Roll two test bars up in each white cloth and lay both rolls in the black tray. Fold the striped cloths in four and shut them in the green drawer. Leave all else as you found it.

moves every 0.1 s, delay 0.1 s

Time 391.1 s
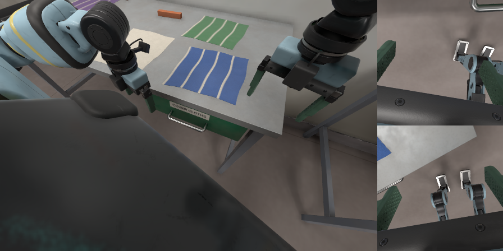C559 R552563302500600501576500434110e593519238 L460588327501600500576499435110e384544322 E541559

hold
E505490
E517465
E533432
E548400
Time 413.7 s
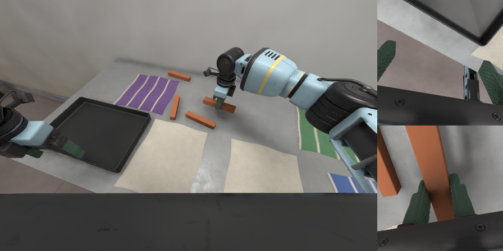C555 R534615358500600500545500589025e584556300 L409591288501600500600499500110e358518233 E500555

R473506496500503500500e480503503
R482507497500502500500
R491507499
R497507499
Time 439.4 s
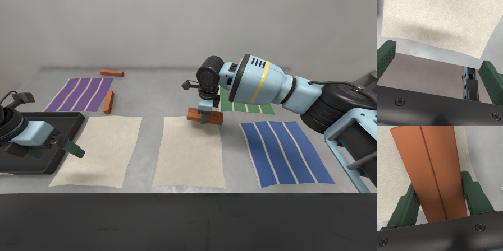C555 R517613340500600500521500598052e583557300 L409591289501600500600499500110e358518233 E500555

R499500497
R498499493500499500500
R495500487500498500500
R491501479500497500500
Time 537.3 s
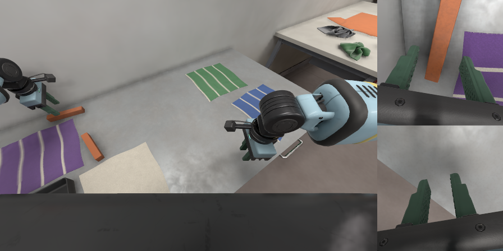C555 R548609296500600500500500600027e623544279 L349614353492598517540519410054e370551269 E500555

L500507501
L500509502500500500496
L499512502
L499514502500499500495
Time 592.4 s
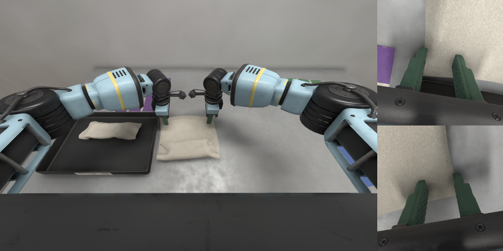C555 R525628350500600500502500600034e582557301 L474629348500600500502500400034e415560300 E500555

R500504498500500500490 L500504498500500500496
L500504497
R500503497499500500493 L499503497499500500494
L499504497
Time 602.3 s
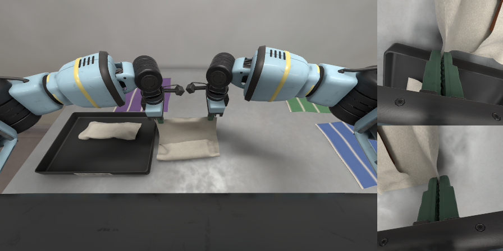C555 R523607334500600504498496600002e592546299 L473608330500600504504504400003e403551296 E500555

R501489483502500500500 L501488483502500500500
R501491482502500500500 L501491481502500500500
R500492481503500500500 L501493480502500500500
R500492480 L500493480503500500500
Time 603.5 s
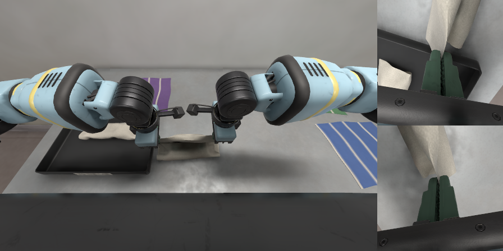C555 R524601308500599516498484599002e600542295 L474602305500599516504516401003e397548294 E500555

R501508480502500500500 L501508481502500500500e501502501
R500510481503500500500 L500509482503500500500
R500511483503499500500 L500512482503500500500
R500513484503499500500 L501513484503500500500
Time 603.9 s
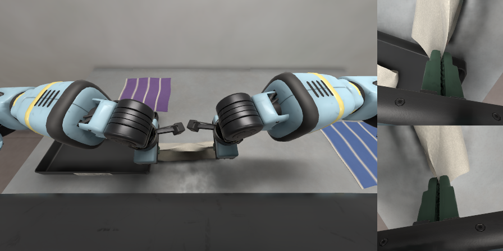C555 R524604299500598520498480598002e600544295 L474605296500598520504520402003e397550294 E500555

R501515484503500500500 L501515485503500500500
R501516485504500500500 L501516485503500500500
R500516487505500500500 L500516486504500500500
R500517489505500500500 L500516489505500500500
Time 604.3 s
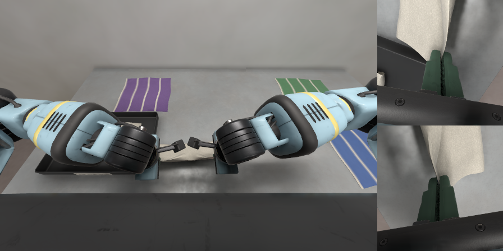C555 R524611293500597526498474597002e599549296 L474612290500597525505525403003e399555294 E500555

R501517491506500500500 L500517491506500500500
R501517493506500500500e493511501 L501518493506500500500
R501517495506500500500e493510501 L501517496506501500500
R500516497506500500500 L500515499506500500500
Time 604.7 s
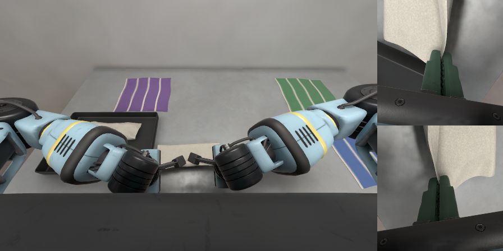C555 R524618290500594534498466594002e597554296 L475619286500594533504533406003e402561294 E500555

R500514499506500500500 L500514500506500500500
R500512500505500500500 L500512500505500500500
R500510501504500500500 L500510500504500500500
R500507501503500500500 L500507500503500500500
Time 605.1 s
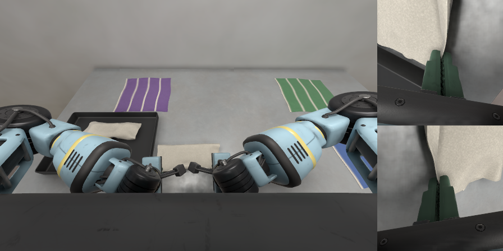C555 R524624289500591541498459591002e594559296 L475625286500591541504541409003e404566293 E500555

R501505500 L500505500
hold
R500501500
hold
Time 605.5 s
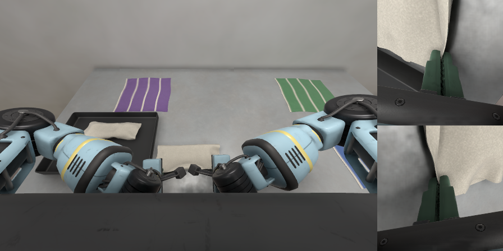C555 R524626289500590543498457590002e594561296 L475627286500590543504543410003e405568293 E500555

hold
R500500500501500500514 L500500500501500500514
hold
hold
hold
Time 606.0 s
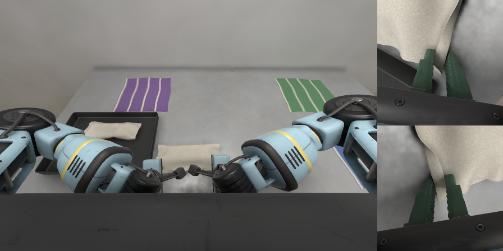C555 R524626289500590544498456590016e593562296 L475627286500590544504544410017e405568293 E500555

hold
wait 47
R500499499499500500500 L500499499499500500500
R500498497497500500500 L500498497497500500500
R500497494496500500500 L500497494496500500500e501495502
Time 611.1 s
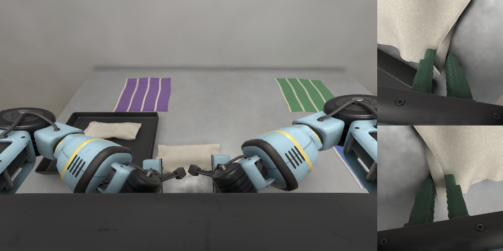C555 R524626289500590543498457590016e593561296 L475627286500590543504543410017e405568293 E500555

R501495491494500500503 L501496492494500500507
R501493490492500500500 L502493492492500500500
R502491491490500500504 L503490494491500500514
R504489493488500500500 L506487498489500500500
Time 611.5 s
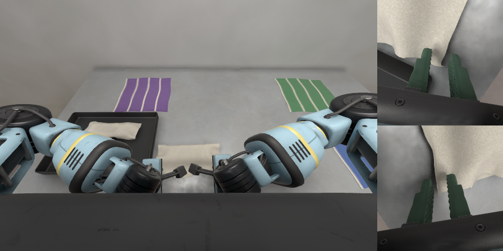C555 R525623285500594534498466594022e595560296 L475624282500594533504533406031e405566294 E500555

R506487495487500500504 L509485503488500501518
R509485499487500500500 L512483509488500501500
R512485503487500500500 L516483513488500500516
R515486508489500500500 L520486518489500499500
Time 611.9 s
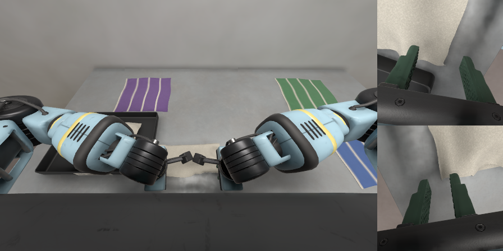C555 R528617284500599515498485599026e601555294 L480617285499599516504516401062e405561296 E500555

R520487512491501500500 L524491522491500499509
R524489516494501500500 L528497526494500500500
R526490519496501500500e527486482 L530501528495501500507
R525492518497501500500 L528502526496501500500
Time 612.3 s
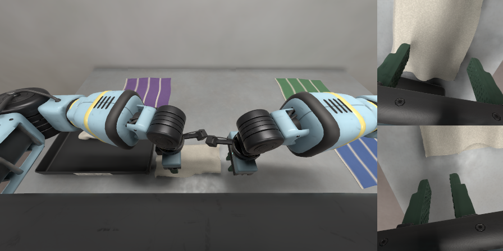C555 R537612289500600503499497600026e612549288 L491614295500600504504504400082e413559299 E500555

R521493516498500500500 L524502523497500500500
R515495511498500500500 L517502516
R509497507 L510501509
R504499503 L504500504500500500500
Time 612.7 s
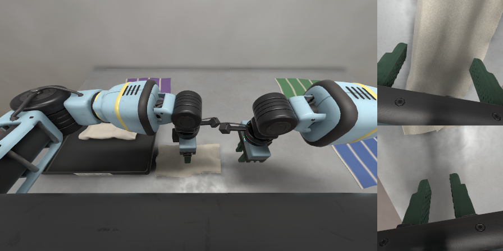C555 R545609295500600499499501600026e620545281 L500615303499600500504500400083e423559301 E500555

L501500502500500500503
hold
R500500500
hold
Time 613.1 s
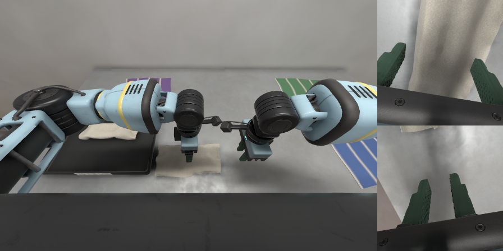C555 R546609296500600499499501600026e621545281 L501615304499600500504500400086e424559301 E500555

hold
L500503500
L500506500
L500510500
L500513500
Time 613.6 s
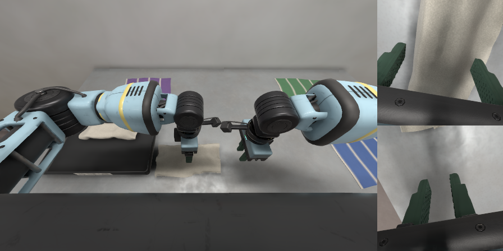C555 R546609296500600499499501600026e621545281 L501617304499600500504500400086e424560301 E500555

L500515500
L500515500
L500515500e500504499
L500514500
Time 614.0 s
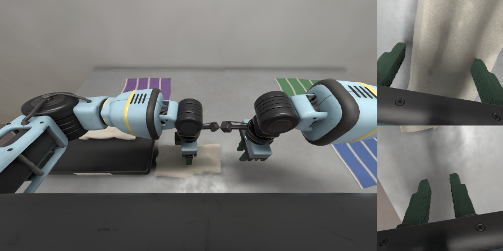C555 R546609296500600499499501600026e621545281 L500624304499600500504500400086e424563301 E500555

L500510500
L500508500
hold
hold
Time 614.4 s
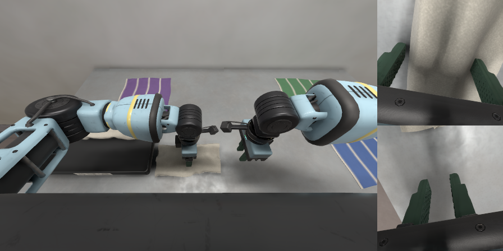C555 R546609296500600499499501600026e621545281 L500628304499600500504500400086e424565300 E500555

hold
L500500500500500499460
L500500500500500499460
L500500500500500500490
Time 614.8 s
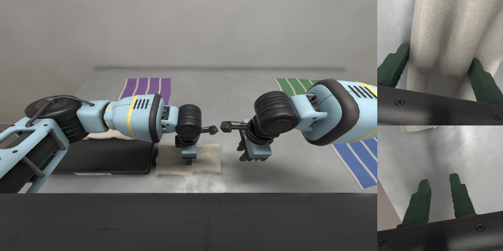C555 R546609296500600499499501600026e621545281 L500628304500600500504500400069e424565300 E500555

L500500500500500500490
L500500500500500500490
L500500500500500500490
L500500500500500500490
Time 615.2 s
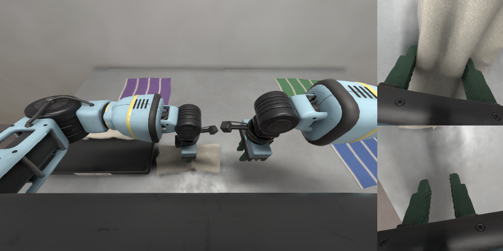C555 R546609296500600499499501600026e621545281 L500628304500600500504500400056e424565300 E500555

L500501500500500500490
L500502500500500500490
hold
hold
L500499500
